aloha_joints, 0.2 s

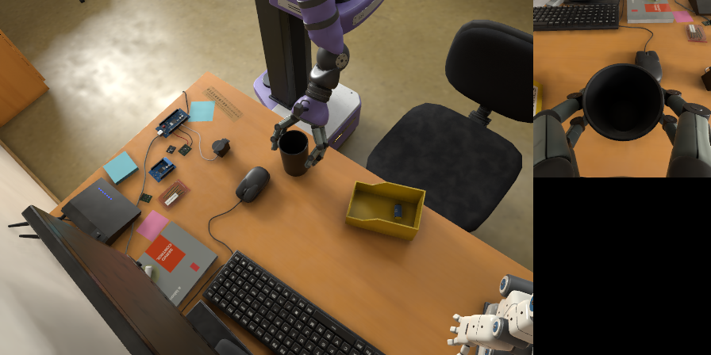R joints 76 46 25 123 -134 46 -121, 305 -504 67, 7 -72 -69, -99 -10 0, 85, tips 19 -50 146, 18 50 147, -18 54 147, -18 -50 146. Torso joints 508. Camera 681 -878 923, -40 28 -87, 75 65 -13
[1.326, 0.805, 0.436, 2.149, -2.340, 0.796, -2.112, 0.67, 0.019, -0.050, 0.146, 0.018, 0.050, 0.147, -0.018, 0.054, 0.147, -0.018, -0.050, 0.146, 0.508]

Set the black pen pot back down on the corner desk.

[1.327, 0.805, 0.437, 2.149, -2.340, 0.796, -2.112, 0.91, 0.019, -0.066, 0.146, 0.018, 0.067, 0.147, -0.018, 0.071, 0.147, -0.018, -0.067, 0.147, 0.508]
